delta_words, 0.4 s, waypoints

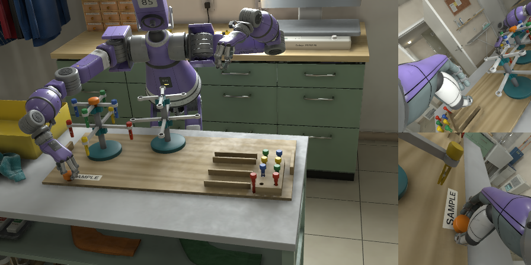R -552 894 1402, 0 100 0, 84 0 -54, 43, tips 15 18 124, 24 76 126, 6 76 126, -10 40 66. L 36 628 1660, -24 92 -29, 59 38 71, 21, tips 15 -29 124, 23 -64 125, 6 -64 126, -10 -40 66. Base. Camera 934, -4 48 88, 100 9 0

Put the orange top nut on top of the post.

R right 0 close 13t500504500i500492500m500491500r500500499 L right 0 open 1t500500500i500500500m500500500r500500500 B500500500
